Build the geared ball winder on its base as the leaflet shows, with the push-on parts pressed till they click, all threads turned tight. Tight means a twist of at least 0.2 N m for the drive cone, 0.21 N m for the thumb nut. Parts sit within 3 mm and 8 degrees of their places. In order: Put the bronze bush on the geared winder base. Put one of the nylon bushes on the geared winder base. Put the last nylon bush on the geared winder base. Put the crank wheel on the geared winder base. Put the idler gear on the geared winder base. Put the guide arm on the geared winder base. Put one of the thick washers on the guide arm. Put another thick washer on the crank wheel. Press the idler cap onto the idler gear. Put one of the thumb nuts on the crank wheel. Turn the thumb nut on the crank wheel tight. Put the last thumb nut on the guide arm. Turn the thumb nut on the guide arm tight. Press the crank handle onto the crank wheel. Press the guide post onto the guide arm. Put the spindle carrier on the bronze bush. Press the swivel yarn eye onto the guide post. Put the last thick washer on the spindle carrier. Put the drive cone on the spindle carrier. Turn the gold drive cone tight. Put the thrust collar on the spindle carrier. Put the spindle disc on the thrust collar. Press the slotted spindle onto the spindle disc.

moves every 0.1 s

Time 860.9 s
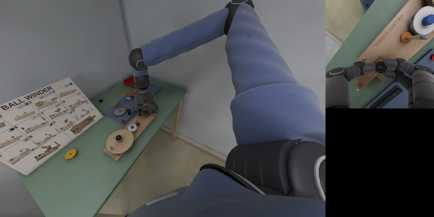C545 R473634376500600501401500486019t500478658i515519660m485520659e573513392

R500499498500548500500
R500498498500548499500e503507502
R500499498499548499500
R499499498500548500500e504508502
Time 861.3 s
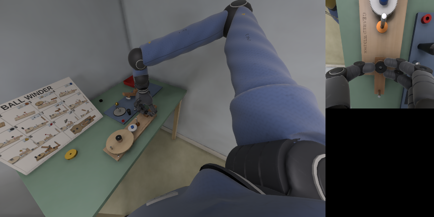C545 R473634376501600500420500561019t500478658i515519660m485519659e574515393

R500499498500534500500
R500499498500515500500
hold
hold
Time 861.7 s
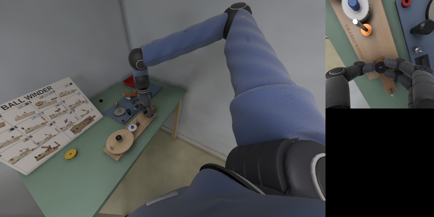C545 R473634376500600500443500582019t500478658i515519660m485519659e574516393

R500499499500499500500t500505498
R500499499500498500500t500502499i500497499m500498499
R500499499500495500500t500499500i500501500m500501500
R500499499500490500500t500498500i500502500m500502500
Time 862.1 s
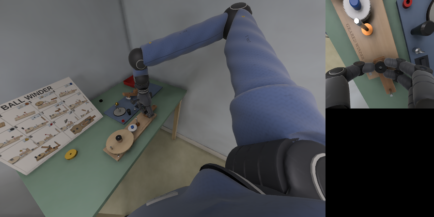C545 R473634376500600500440500580020t500477658i515520660m485520659e574516393

R500499499500475500500t500497500i500503500m500503500e500496499
R500499499500460500500m500503500
R500498499500453500500
R499498500500452501500e501496498
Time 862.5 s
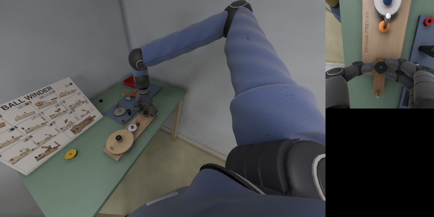C545 R474634376501600500413501549025t500475658i515523660m485523659e574515393

R499498500501452501500
R500498500501452501500e501496498
R500499500500452500500i500501500
R499499500500452500500e500496499
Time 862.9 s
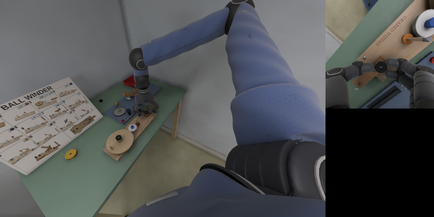C545 R474634377500600500404500472026t500475658i515523660m485523659e573512392

R498499499500452500500
R498498499500452501500e499494498
R499498499501452501500
R499498500501452501500t500500501m500501501e500495498
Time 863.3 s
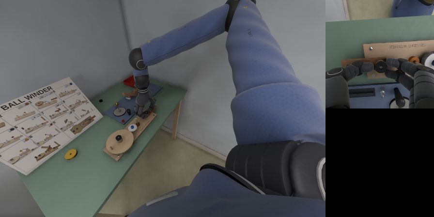C545 R473634377500600500446500416027t500474658i515524660m485523659e573509391

R499499499500452500500
R498499499500452500500e496494498
R498499499501452500500
R499498498501452501500
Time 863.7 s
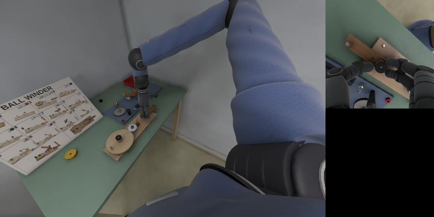C545 R473634377500600500514500401027t500474659i515524660m485524660e571506390

R499499498500452501500e500496498
R499499498500452500500
R499498498500452500500
R499498498500452501500e500495498
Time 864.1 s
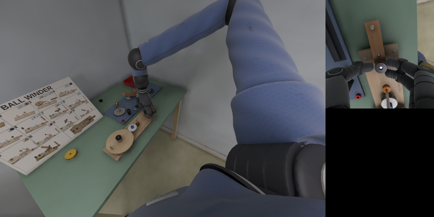C545 R472634377500600500576500435027t500474659i515524660m485524660e570503389

R500499498500452501500
R500498497501452500500e497493498
R499499497501452500500
R499499498500452500500e498494498
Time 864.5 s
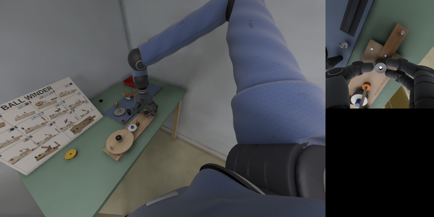C545 R472634376500600500600500491027t500474659i515524660m485524660e568500388

R500499498500452501500
R501498498500452501500e500493497
R501498498500452500500
R500498498500452500500
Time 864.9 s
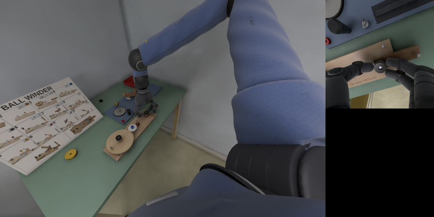C545 R473634376500600500576500565027t500474659i515524660m485524660e567496387

R500499499500453501500e499494497
R501499499500452501500
R501498499500452500500
R501498499501454500500
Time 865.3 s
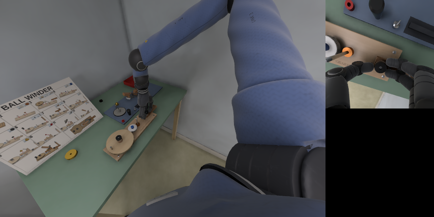C545 R473634376500600499524501597027t500474659i515524660m485524660e566493386

R500499499500468500500e499496498
R500499499500486500500
R499498499
hold
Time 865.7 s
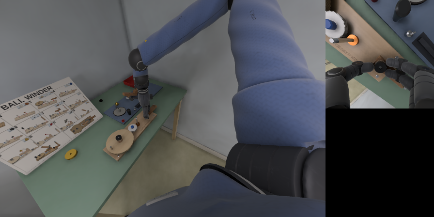C545 R473634376500600500486500599027t500474659i515524660m485524660e565491385

Rt500503500i500497500m500497500
R499499499500501500500t500505500i500495500m500495500
R499499498500502500500t500505500i500495500m500495500
R499499498500505500500t500499500i500495500m500495500
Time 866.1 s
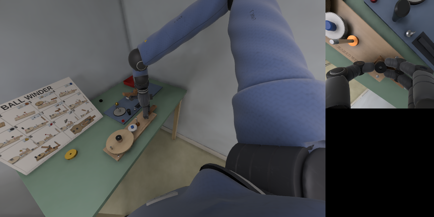C545 R473634376500600500488500599021t500477659i515521661m485521661e565491385

R499499499500508500500t500501499i500499499m500499499e507513506
R499499499500521500500t500504497i500496497m500496497e513524510
R499499498500537500500t500508495i500495496m500494496
R499499499500546499500t500507496i500495497
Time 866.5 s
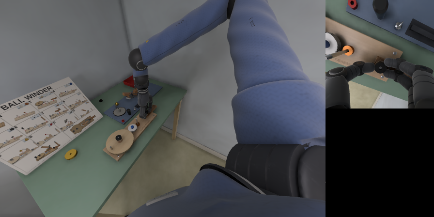C545 R473634376500600499527501596019t500478658i515519659m485520659e568498387

R499498499500549499500t500508497i500494498m500494498e503508503
R498498499500549499500
R498498499501548500500
R499499500500548500500e505510503
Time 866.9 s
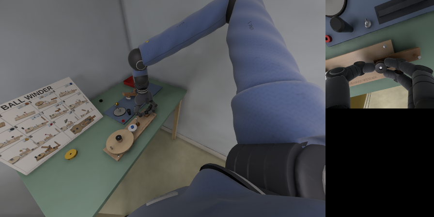C545 R472634376500600500584500555019t500478658i515520660m485520660e569502389

R499499500500548499500
R499499500500548499500
R499499500500548500500e505508502
R500499500500548500500
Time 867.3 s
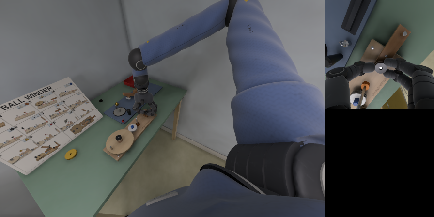C545 R472634376499600500600501496019t500478658i515519660m485520660e570504390

R500499500500548499500
R500499500500548499500e503509503
R500499500500548499500
R500499499500548500500e505508502
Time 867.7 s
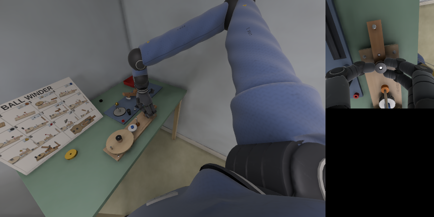C545 R472634377500600500573500432019t500478658i515520660m485520660e571508391

R500499499500548500500
R500499499500548499500e501500500
R500499499500547499500e500499500
R500499499500546500500e503502500
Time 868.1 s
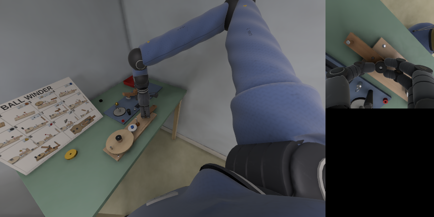C545 R473634377500600500503500400019t500478658i515520660m485519660e572508391

R501499499500547500500
R501499499500548499500
R500499499500548499500e503509503
R500499498500548500500
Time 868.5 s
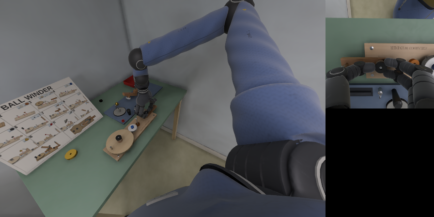C545 R473634377500600500437500422019t500478658i515520660m485519660e573511392

R500499498500549500500e503506501
R500499498500549499500
R500499498500548499500
R500499498500548500500e505508502
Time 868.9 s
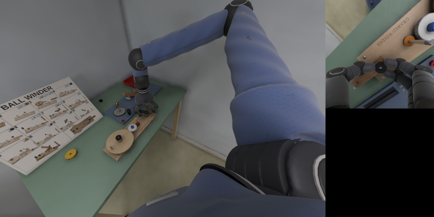C545 R473634377500600501403500474019t500478658i515519660m485519660e573513392

R500499498500548500500
R500499498500548500500e503507501
R499499498500548500500
R499499498500548499500e502506502
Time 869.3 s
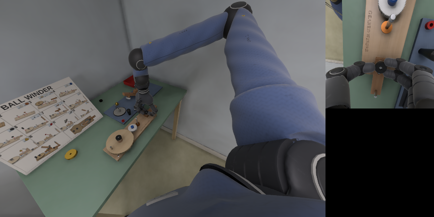C545 R473634376500600500414500551019t500478658i515519660m485519660e574515393

R499499498499548499500
R499499498500538500500
R500499499500519500500
R500499499
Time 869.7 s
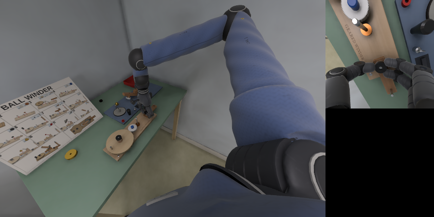C545 R473634376500600500444500583019t500478658i515519660m485519660e575518393

hold
hold
R499499499500499500500t500503499i500497499m500497499e499493498
R499499499500498500500t500499500i500499500m500499500e499489497
R500498499500495500500t500498500i500502500m500502500e499489497
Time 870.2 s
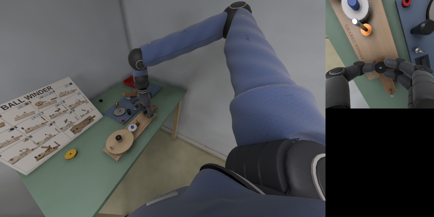C545 R473634376500600500442500582020t500477659i515520660m485519660e573515393

R500499498500490500500t500498500i500503500m500503500e499490497
R500499499500475500500t500497500i500504500m500504500
R500499499500460500500e501496499
R500498500500453501500t500499500e501494498
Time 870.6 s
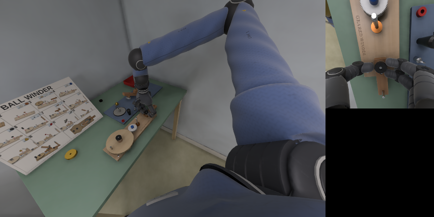C545 R473634376501600500418501557026t500474659i515523660m485523660e573511392

R500498500500452501500m500501500
R500499500501452500500
R499499500501452500500e499496499
R499498500500452500500
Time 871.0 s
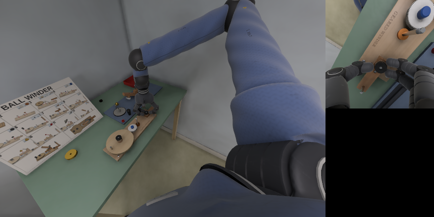C545 R473635377500600500401500490027t500474659i515524660m485524660e572509391

R499498499500453500500
R499499499500453501500
R499499500500453501500
R499499500500453500500
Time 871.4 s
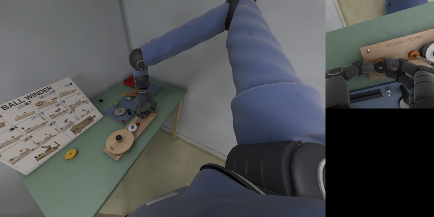C545 R473634377500600500431500428027t500474659i515524660m485524660e572508391

R498499499501452500500e498496499
R498498499501452501500
R499498499500452501500e500495498
R499499498500452500500
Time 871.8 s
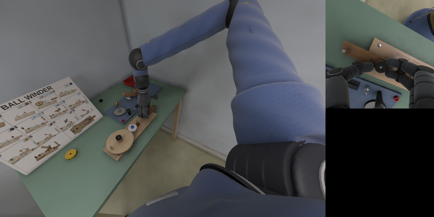C545 R473634377500600500494500400027t500474659i515524660m485524660e571505390

R499499498500452500500
R499499498500452500500e499495498
R499498498500452501500
R499498498501452501500e498493497
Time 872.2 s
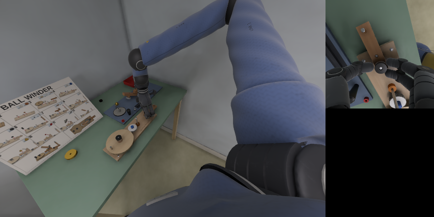C545 R472634377500600499561500421027t500474659i515524660m485524660e570502389

R499498498501452501500
R499499498500452500500
R499499498500452500500e497494498
R499498498500452501500
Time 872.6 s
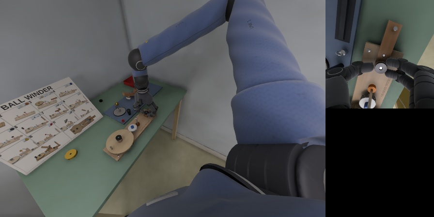C545 R472634376500600500598500480027t500474659i515524660m485524660e568499388

R500498497500452501500e499493497
R501499497500453500500
R500499498501452500500
R500498499501452501500e498494497
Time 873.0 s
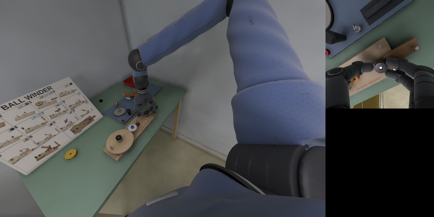C545 R472634376500600500587500549027t500474659i515524660m485524660e566496387

R501498499500452501500
R501498498500452500500e498493497
R501499498500452500500
R500499499500452500500e497493497
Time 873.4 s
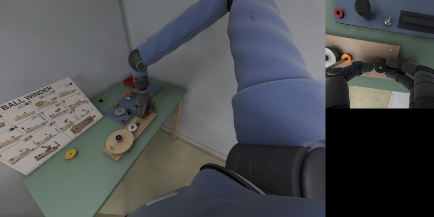C545 R473634376500600500543500590027t500474659i515524660m485524660e565492385

R500499499500452501500
R500498499500466501500
R500499499500486500500
hold
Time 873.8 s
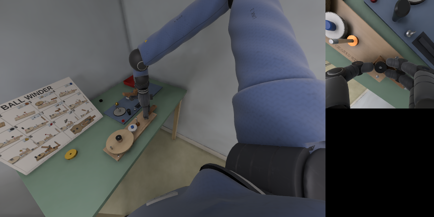C545 R473634376500600500487500599027t500474659i515524660m485524660e564490384

hold
R500498498t500502500i500498500m500498500
R500498498500502500500t500505500i500495500m500495500e506509504
R500499498500505500500t500505500i500495500m500495500e508515507
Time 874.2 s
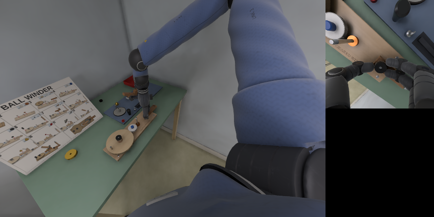C545 R473634376500600500488500599024t500476659i515523660m485522660e565491385

R500500499500510500500t500504500i500495500m500498500e508516507
R499499499500525500500t500501499i500498499m500498499
R499499499500540499500t500507495i500494496m500493496
R498499499500548499500t500513492i500489494m500488494
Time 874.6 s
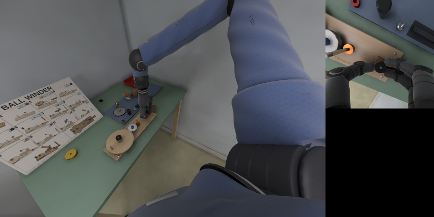C545 R473634376500600499514501599021t500477659i515520661m485521660e567497387

R498499499501549499500t500514492i500488494m500488494e503509504
R498498499501549500500t500515492i500487494m500488494
R499498500500549500500m500488495e503508502
R499498500499549500500t500514493
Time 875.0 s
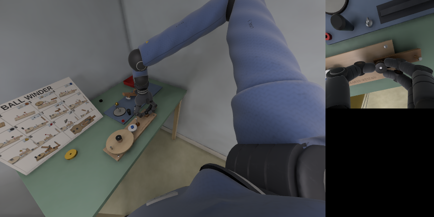C545 R472635376500600500582500558017t500479657i515519659m485518659e568500388

R499498500500548499500
R499498500500548499500e504509503
R499498500500548499500
R500498500500549500500e505508502
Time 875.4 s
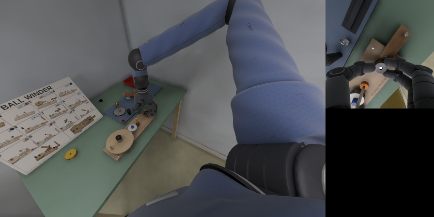C545 R472634376500600500600500499017t500479658i515519659m485518660e570503389

R500498500500549500500
R500498500500549499500
R500498500500549499500e505508503
R500498500500548500500
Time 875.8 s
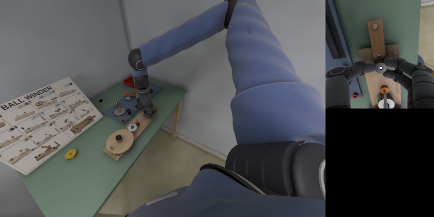C545 R472634377500600500568500427017t500479658i515519659m485518660e571506390

R501498500500548500500e505506501
R501498499500549499500
R501498499500549499500
R501498499500549499500e505510503
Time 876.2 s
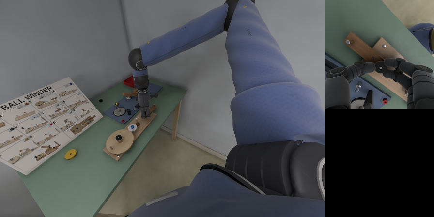C545 R473634377500600500503500400017t500479658i515519660m485518660e572509391

R501498499500546500500e502502500
R500498499500536500500e500495498
R500498498500527500500
R500498498500524500500
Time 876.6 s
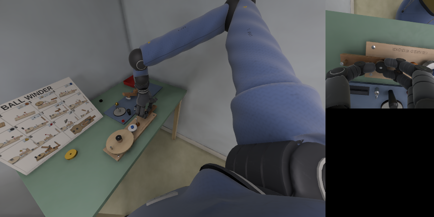C545 R473635377500600500450500413017t500479658i515519660m485518660e572509391

R500498498500524499500
R500498498500523499500e501502501
R500498498500523500500
R500498498500524500500
